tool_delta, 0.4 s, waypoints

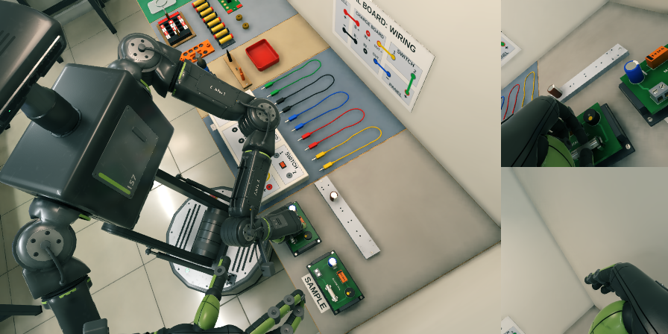R -84 471 44, 46 39 80, 89 -13 -44, 96, tips 15 -12 123, 21 106 124, 4 106 125, -13 107 122, -28 104 102. L -69 912 204, 3 100 -3, -89 1 -46, 0, tips 17 -34 107, 19 -54 108, 7 -45 64, -10 -42 57, -21 -41 52. Camera 1749, -18 89 41, 98 20 0

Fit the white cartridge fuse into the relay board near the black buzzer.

R500500500500500500500 L500498501501504499499t500497499i501504497m500500500r500500500l500500500
